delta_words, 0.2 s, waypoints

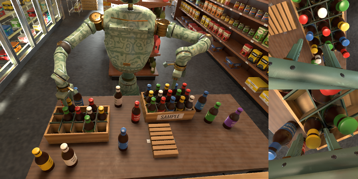R -378 718 650, -1 100 0, -21 0 -98, 52. L 295 586 731, 0 100 0, 39 0 92, 52. Base. Camera 898, 4 66 75, 100 -6 0

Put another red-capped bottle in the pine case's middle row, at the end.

R down 1 tipaway 0 L right 0 B500500500
